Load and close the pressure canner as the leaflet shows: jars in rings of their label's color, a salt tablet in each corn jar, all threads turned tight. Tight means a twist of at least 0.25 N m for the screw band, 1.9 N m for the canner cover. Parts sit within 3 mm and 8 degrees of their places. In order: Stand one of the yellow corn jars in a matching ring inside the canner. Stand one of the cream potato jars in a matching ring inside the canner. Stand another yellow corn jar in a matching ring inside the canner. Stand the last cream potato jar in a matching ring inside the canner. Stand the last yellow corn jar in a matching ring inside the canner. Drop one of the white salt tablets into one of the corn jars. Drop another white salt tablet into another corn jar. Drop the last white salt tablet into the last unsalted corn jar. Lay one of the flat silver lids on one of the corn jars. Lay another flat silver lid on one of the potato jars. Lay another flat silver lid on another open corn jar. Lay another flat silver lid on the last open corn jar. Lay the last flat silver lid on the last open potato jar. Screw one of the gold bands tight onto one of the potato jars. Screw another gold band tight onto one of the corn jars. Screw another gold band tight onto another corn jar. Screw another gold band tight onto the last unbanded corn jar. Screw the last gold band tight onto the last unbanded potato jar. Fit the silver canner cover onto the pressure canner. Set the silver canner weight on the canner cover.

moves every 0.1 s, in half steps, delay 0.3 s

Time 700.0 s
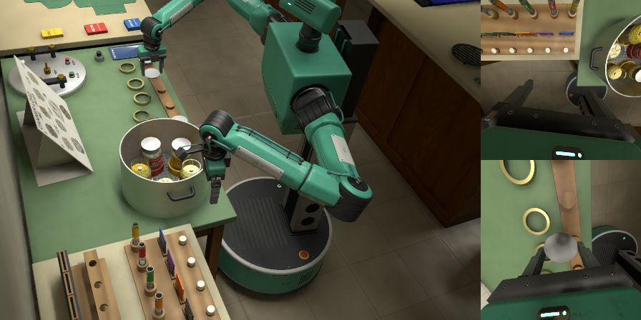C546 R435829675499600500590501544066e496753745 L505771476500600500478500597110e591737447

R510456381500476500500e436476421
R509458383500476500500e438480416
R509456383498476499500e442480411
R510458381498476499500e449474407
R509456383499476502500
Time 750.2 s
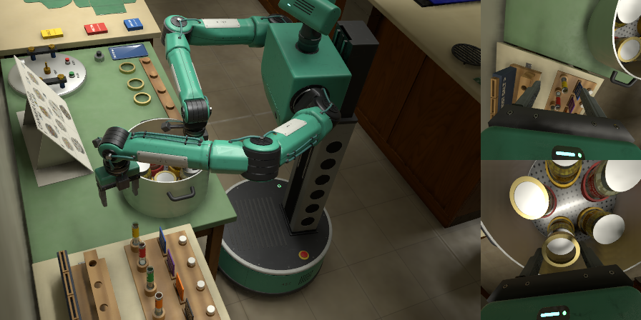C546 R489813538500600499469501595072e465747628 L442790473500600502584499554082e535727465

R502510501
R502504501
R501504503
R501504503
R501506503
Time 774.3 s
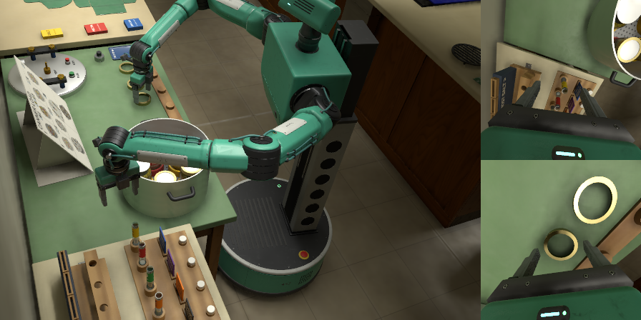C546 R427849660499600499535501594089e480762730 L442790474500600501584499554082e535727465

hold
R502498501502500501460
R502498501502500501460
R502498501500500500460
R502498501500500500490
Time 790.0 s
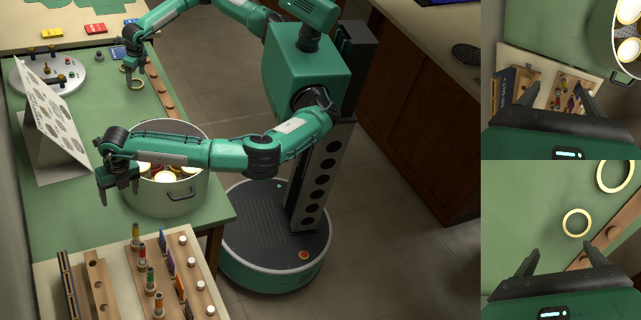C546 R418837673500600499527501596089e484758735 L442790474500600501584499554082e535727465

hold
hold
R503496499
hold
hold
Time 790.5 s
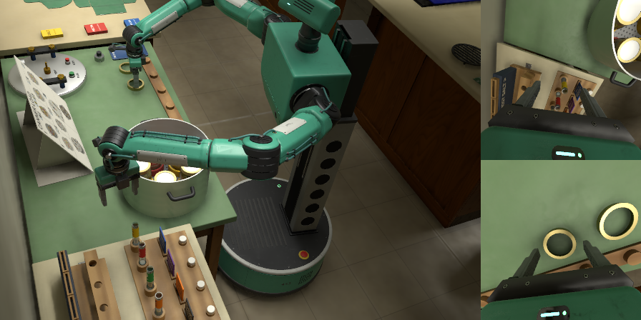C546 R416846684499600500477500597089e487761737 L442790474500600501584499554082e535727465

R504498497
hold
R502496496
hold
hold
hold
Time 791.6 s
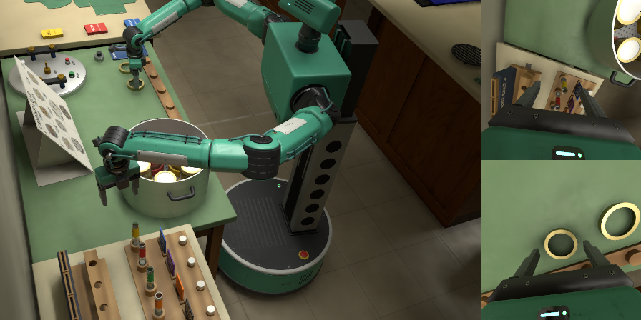C546 R416847683499600500477500597089e487761737 L442790474500600501584499554082e535727465

R503506499
hold
R502498501500500500460
R502498501500500500460
R502498501500500500460
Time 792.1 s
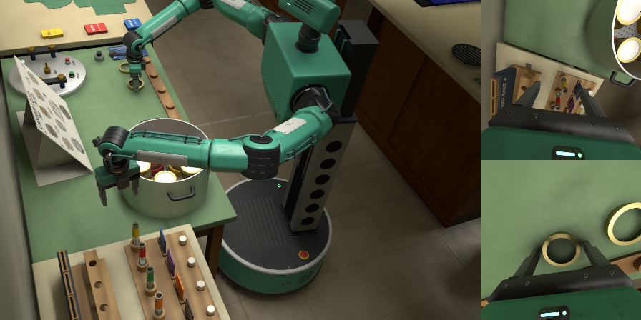C546 R416853683499600500477500597089e485763736 L442790474500600501584499554082e535727465

R503498499500500500490
R503494499500498500490
R505478494500492500490
R509456485500486500500
R523436456500480500500
R539426428500474500500e489472490
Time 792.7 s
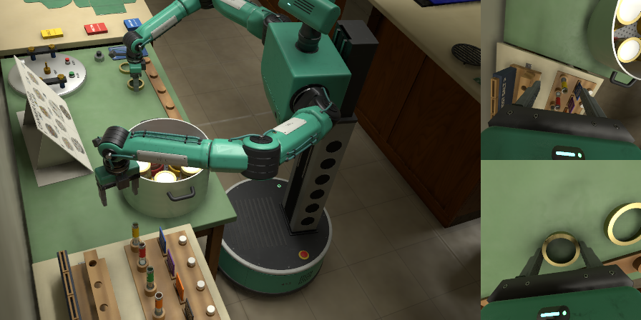C546 R416852683499600500476500597072e486763736 L442790474500600501584499554082e535727465

R548428408500474500500e482472483
R552438403500478500500e477474474
R553444401500478500500
R554444399501476498500
R554446399499474497500
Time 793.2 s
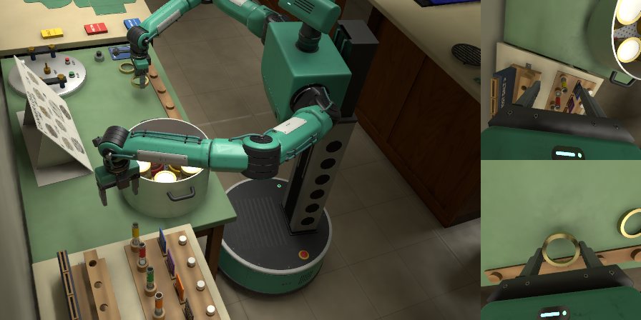C546 R424835666499600500457500590072e485757735 L442790474500600501584499554082e535727465

R553446397498474499500
R553446397500474500500e460474444
R554446399500474500500e458472434
R553446401500476500500e460474430
R554446399498476499500e461472419
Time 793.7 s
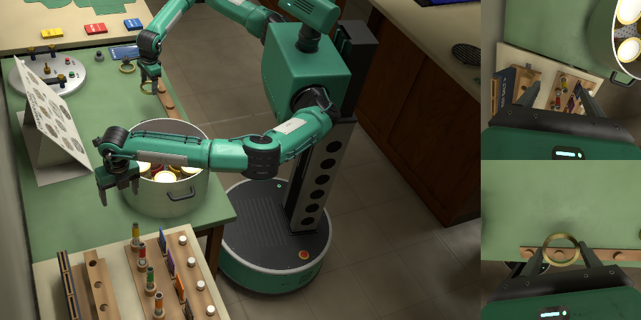C546 R438821639499600500437500578072e477752725 L442790474500600501584499554082e535727465

R552448399498476499500e463470414
R552448399500478500500
R555452398500478500500
R556458396500476500500
R555470393498472499500
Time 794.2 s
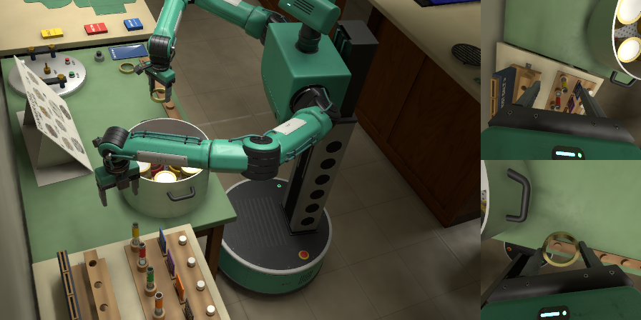C546 R453807611499600500421500561072e466744706 L442790474500600501584499554082e535727465

R556480391498468499500e482488388
R557484392498470499500e490484385
R557490394499474502500e496492387
R549524410499472502500e497520399
R538558429498468499500e497540417
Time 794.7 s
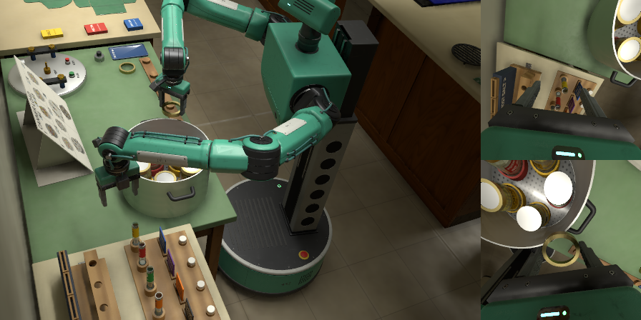C546 R467799582500600500408500539072e460738678 L442790474500600501584499554082e535727465

R521566461498474499500
R508554488498484499500
R502528501
R503508504
hold
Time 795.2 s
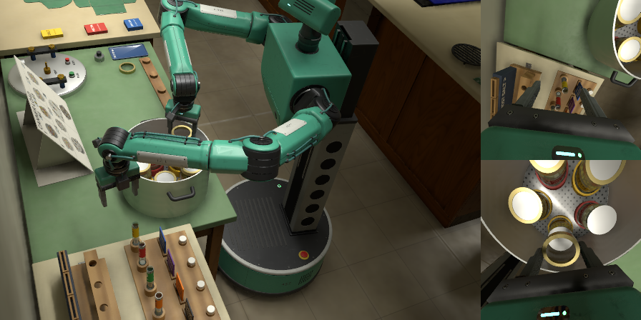C546 R477809563500600500401500516072e459742654 L442791473500600502584499554082e535727465

hold
hold
hold
R500498504
R499498506
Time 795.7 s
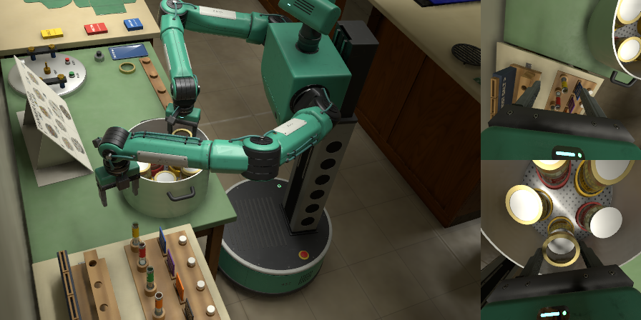C546 R477811563500600499401500515072e459745654 L442790473500600502584499554082e535727465

hold
hold
hold
R504512502
R504524502
R504526502
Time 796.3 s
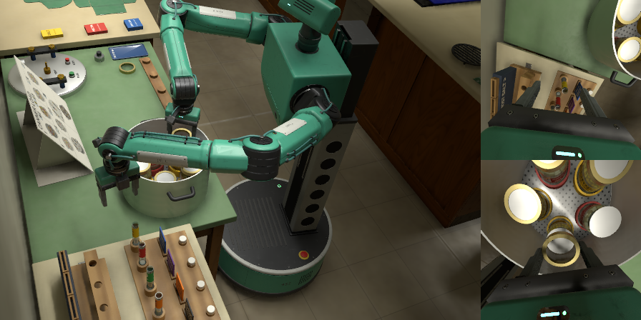C546 R477811563500600499401500515072e459745654 L442790474500600502584499554082e535727465

R502520501
R501514503
R501510503
R501506503
R501504503
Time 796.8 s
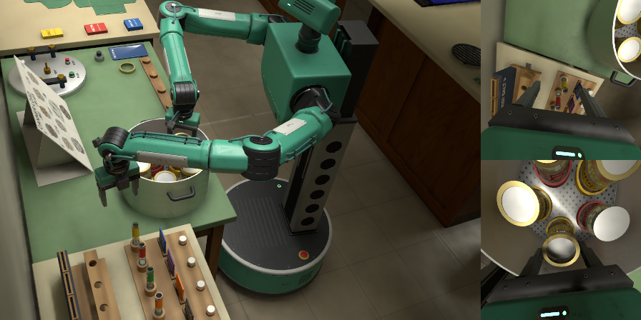C546 R477817563500600500401500515072e458748654 L442791474500600502584499554082e535727465

R501506503
R503508504
hold
hold
hold
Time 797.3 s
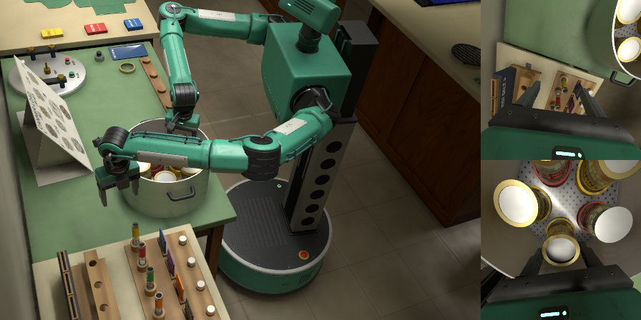C546 R477819563500600499401500515072e458749654 L442790474500600501584499554082e535727465

R501496503
R501490503
hold
R505496503
R505502503
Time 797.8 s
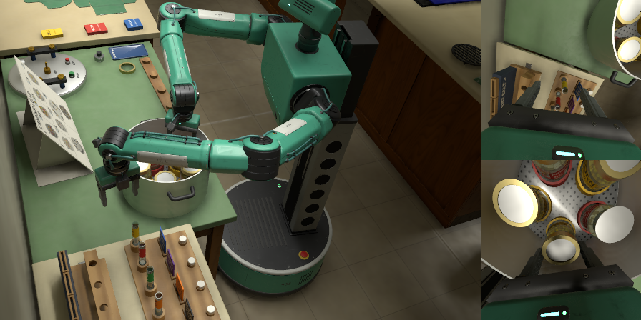C546 R477819563500600499401500515072e458749654 L442791473500600502584499554082e535727465

R504504502
R502504501
R501504503
R501502503
hold
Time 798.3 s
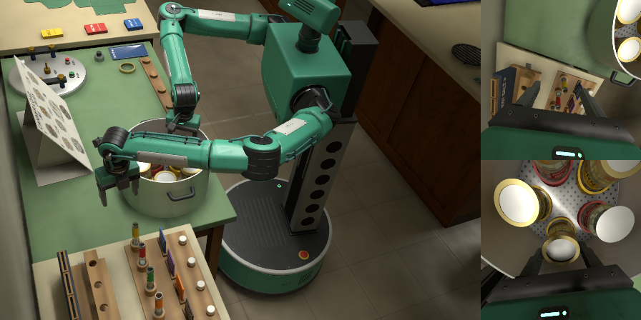C546 R478819563500600499401500515072e458749653 L442790474500600501584499554082e535727465

hold
R502506501
R502510501499508502500
R501508503499548502500
R501504503500590500500
R500502504500612500500e500498500
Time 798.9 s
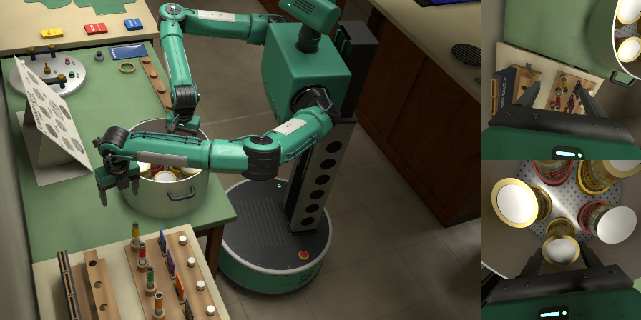C546 R478820563500600500401500515072e458750653 L442790474500600501584499554082e535727465

R500502504500618500500
R500502504500620500500
R500502504502620501500e501490498
R500502504502618501500
R501502503504618502500
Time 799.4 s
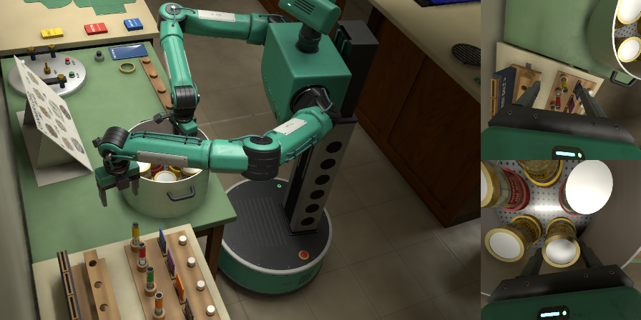C546 R478821563500600499448501586072e458749653 L442790473500600502584499554082e535727465

R503502504502618501500
R503502504502618501500
R502502505503618499500
R501502503501618498500
R503502504501618498500e502492496
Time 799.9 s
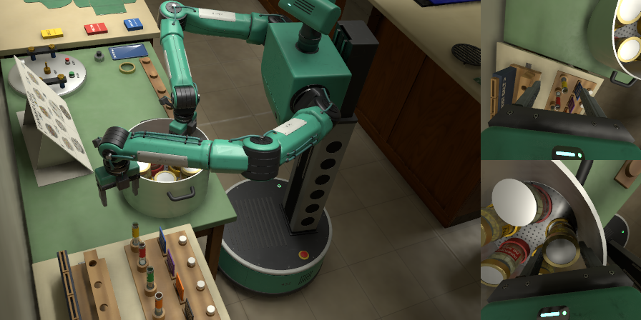C546 R477821563499600498552502585072e459747653 L442790474500600502584499554082e535727465

R503502504501618498500
R503502504501618498500
R502502501501618498500
R502502501501616498500
R501502503500616500500
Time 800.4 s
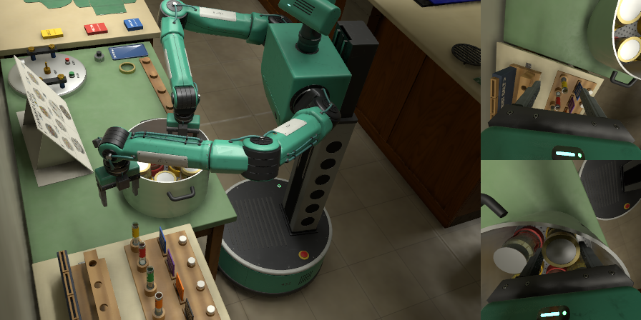C546 R478821564499600499600501494072e459745653 L442790473500600502584499554082e535728465

R501502503500618500500e501490498
R501502503498618499500
R501502503498618499500
R501502503500618500500
R501502503500616500500
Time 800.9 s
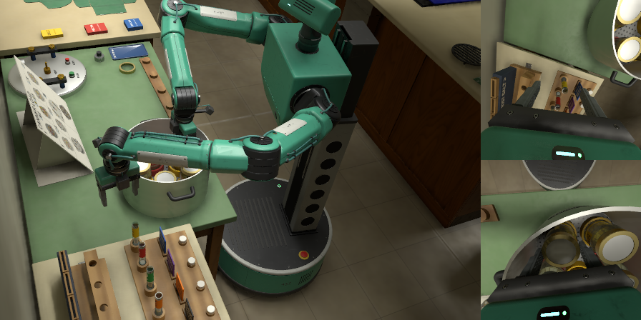C546 R478822563499600500541500409072e459743652 L442790473500600502584499554082e535727465

R501502503500618500500e503488493
R500502504500618500500
R500502504500610500500
R500502504500568500500
R500502504502526501500
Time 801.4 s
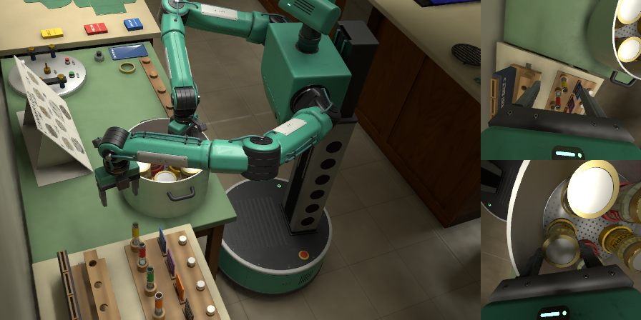C546 R478822563500600499439499421072e460740651 L442791473500600502584499554082e535727465

R503502504
R503502504500500500500
R503502504500500500510
hold
R503500504
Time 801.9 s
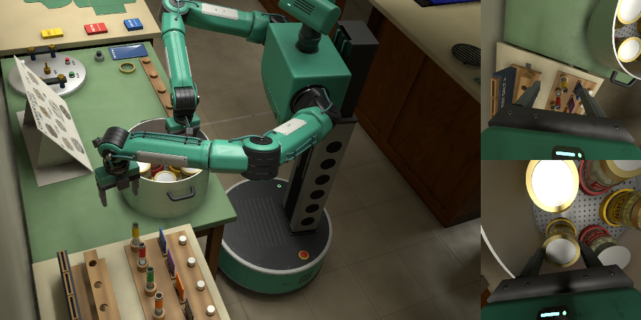C546 R477822563500600500412499453071e460738650 L442791473500600502584499554082e535727465

hold
R501496503499492502500
R501496503500460500500
R501496503500428500500
R502498501500416500500
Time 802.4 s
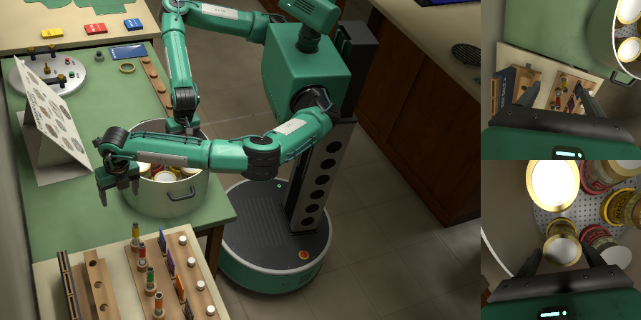C546 R478822563500600500412500453082e460738650 L442790474500600502584499554082e535727465

R503498504500416500500
R502498505498418499500
R501498503498418499500
R500500504500420500500e499504502
R500498504500424500460
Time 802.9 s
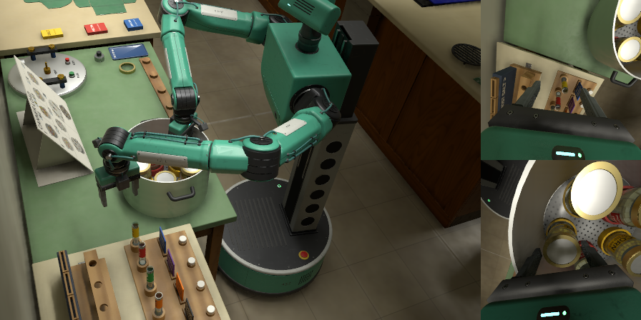C546 R478822563500600499459499409081e460740651 L442790473500600502584499554082e535727465

R501496503499452502460
R502498501499482502460
R502498501500498500490
R502500501500504500490
R503504504498520499490
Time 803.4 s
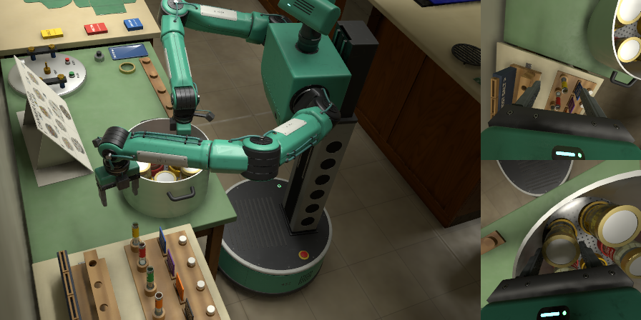C546 R478822563499600499517500401072e460742652 L442790474500600501584499554082e535727465

R501510503498540499500
R501518503498566499500
R501524503500582500500
R500524504500582500500
R500522504500572500500
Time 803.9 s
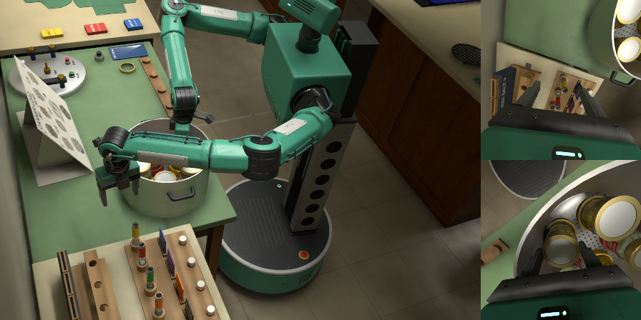C546 R478822563500600500497500400071e460742651 L442790474500600501584499554082e535727465

R500522504500568500500
R500522504500566500500
R502522505501566498500
R501522507501562498500
R501522507501540498500
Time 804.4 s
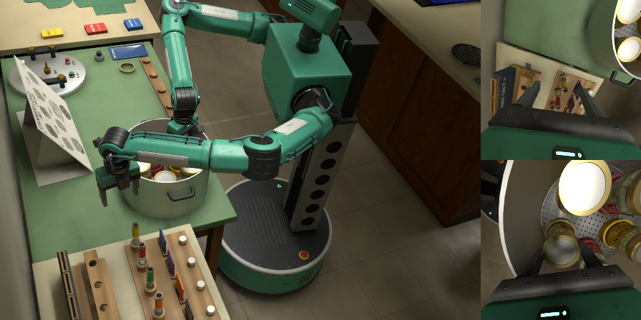C546 R477822563499600499434499425071e460740651 L442790474500600502584499554082e535727465

R501522507501516498500
hold
hold
R501510507
R503500508500500500510
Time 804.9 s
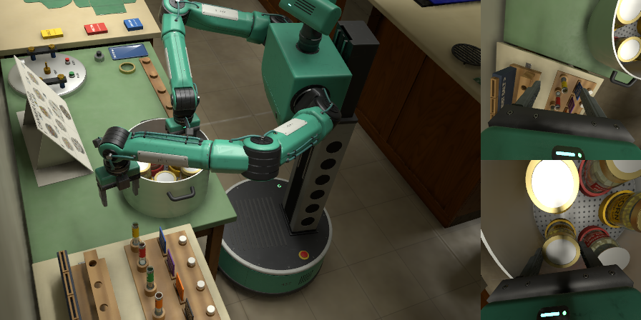C546 R477822563499600499412499452071e460740650 L442790474500600501584499554082e535727465

R503498508
hold
R504496502
R502496501502494501500
R502496501502462501500
R501496503500428500500e499506497
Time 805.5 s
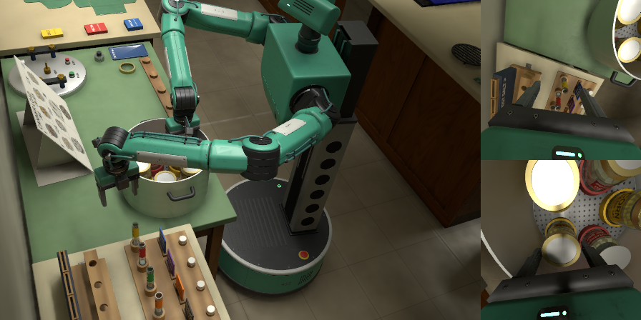C546 R477822564499600499412499452081e460739651 L442790474500600501584499554082e535727465

R501498503499416497500
R501500503500420500500
R503500504500422500500
R501498503500422500500
R501498503500422500500
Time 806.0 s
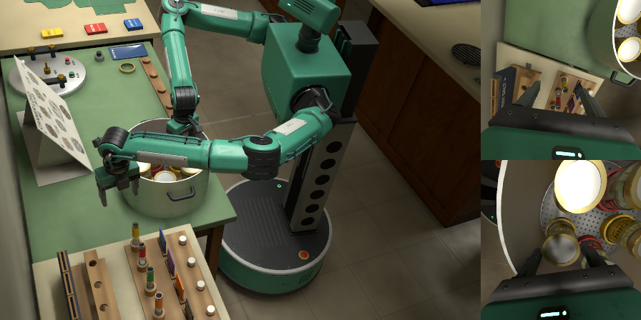C546 R477822563500600499440499420081e460740651 L442790473500600502584499554082e535727465

R501498503500426500460
R501498503500454500460
R501500503500484500460
R501500503497498501490
R501500503497504501490
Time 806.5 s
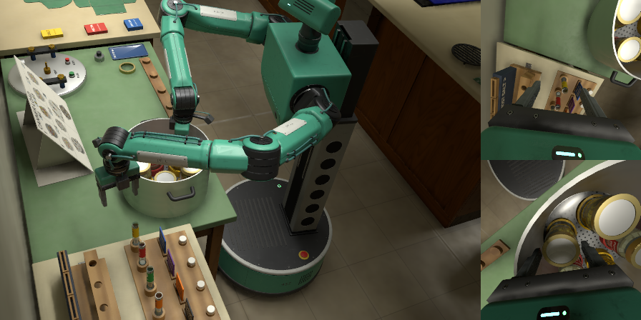C546 R477822563500600500507500400076e459743651 L442790474500600501584499554082e535727465

R501506503500520500490
R502512501500540500500
R501520503499566502500e501502494
R501526503497584501500e501504494
R501526503498594499500e500506496
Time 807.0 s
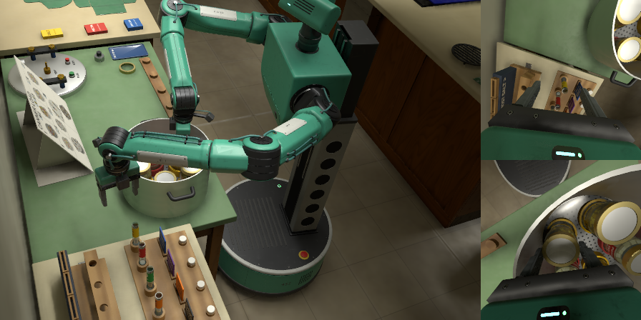C546 R477822563500600500509500400071e459743651 L442790474500600501584499554082e535727465

R503526504501596498500
R501522503500598500500
R503516504500592500500
R503516504500560500500
R503516504500526500500
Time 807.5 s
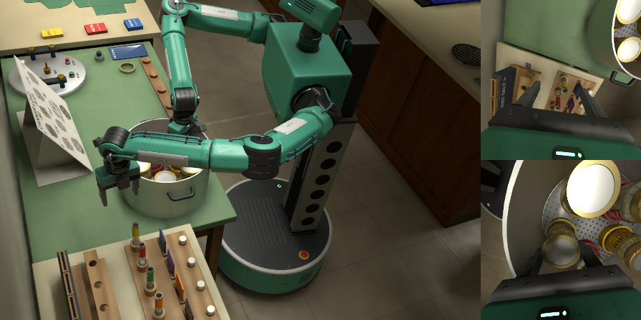C546 R477823563499600499441499420072e460741651 L442790474500600501584499554082e535727465

hold
hold
R502504501498502499500
R503494499498500499500
R503492499
hold
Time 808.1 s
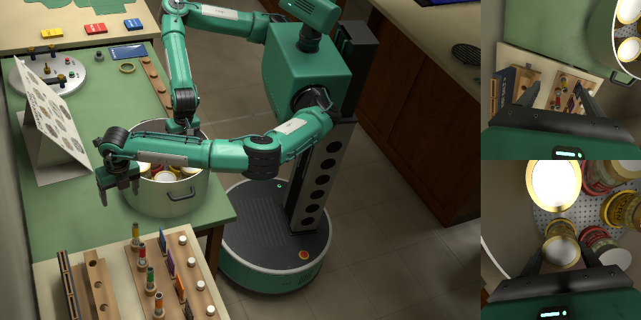C546 R477823563499600500413499451071e460740650 L442790474500600501584499554082e535727465

R504494502
R504498502500500500510
hold
hold
hold
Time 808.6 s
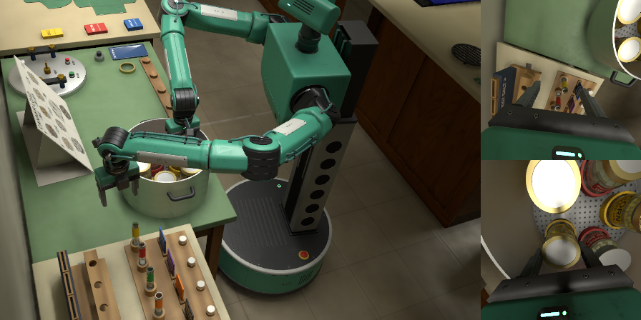C546 R477823563500600499413499451071e460740650 L442790473500600502584499554082e535727465

R501496503
R501478503
R501452503
R498418508
R495394520500496500500
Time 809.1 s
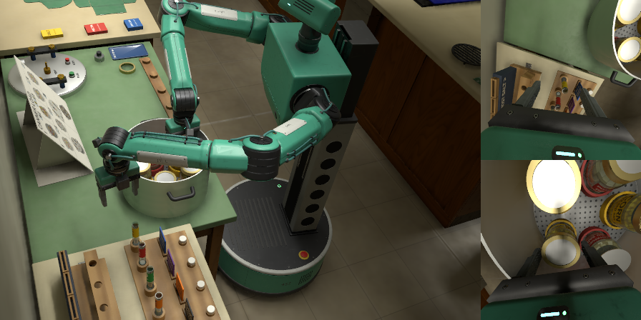C546 R477823563500600499413499451081e460740650 L442790473500600502584499554082e535727465

R483402541500478500500
R473428562500458500508
R459470587500440500500
R451502603500428500500
R449516609502418501500
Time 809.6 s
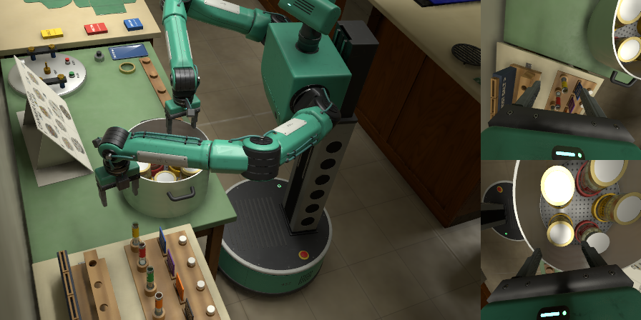C546 R476802567499600499416499445081e461730658 L442790473500600502584499554082e535727465

R451514605502412501500e509526604
R451514605500408500500
R448520606500410500500
R449528609502422501500
R448534610502432501500
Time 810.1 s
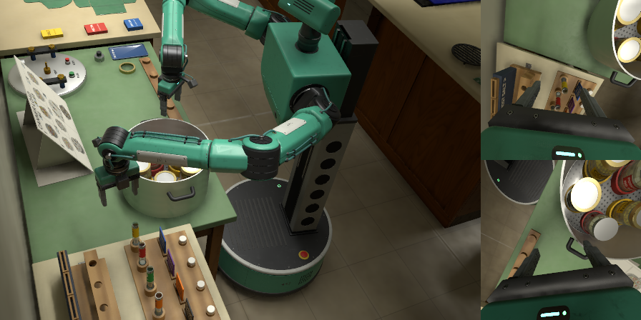C546 R463801592499600499469499405089e462734685 L442790474500600501584499554082e535727465

R447536608500430500500e534532587
R448536606500426500500e537526577
R447536608500422500500e539524572
R449538609500420500500
R447536608499420502500
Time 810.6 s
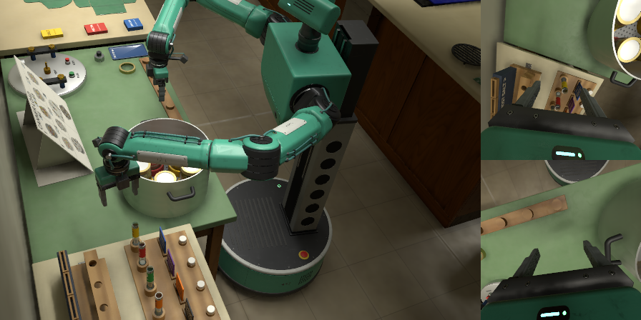C546 R448808621500600499540499408089e469743712 L442790474500600501584499554082e535727465

R448536606501420503500
R449536604502420501500
R448536606500420500500e531516537
R448536606500420500500e528514531
R450538607501418503500e522518524
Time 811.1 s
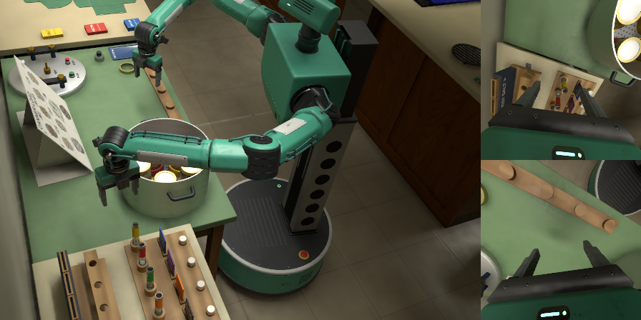C546 R433819650499600499591500458089e480750730 L442790474500600501584499554082e535727465

R448538606501418503500e516514517
R448536606500420500500
R446534605500426500500
R449538604499430502500
R450542602501430503500
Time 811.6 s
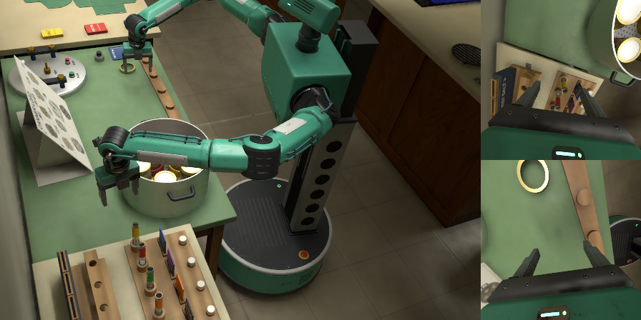C546 R419829679499600500595501531089e488755739 L442790474500600501584499554082e535727465

R455546596502428501500
R466544568502430501500
R479536539501438503500
R492518512501462503500
R501504503
